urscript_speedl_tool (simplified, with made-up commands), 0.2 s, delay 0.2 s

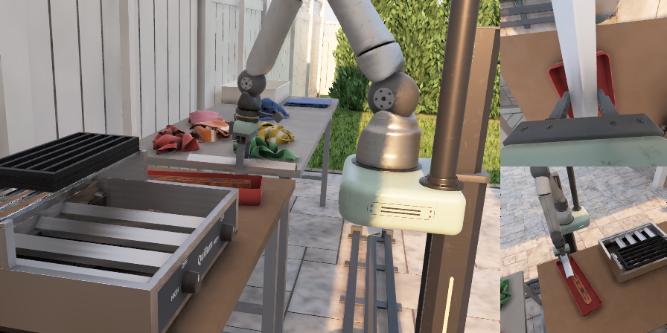R -11 362 1409, -9 100 3, -23 0 -97, 50. Camera 441, 1 26 97, 100 -3 0

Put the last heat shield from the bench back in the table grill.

speedl(in_tool([0.034, 0.223, -0.047, 0.00, 0.00, 0.00]), a=5)
rq_move(163)
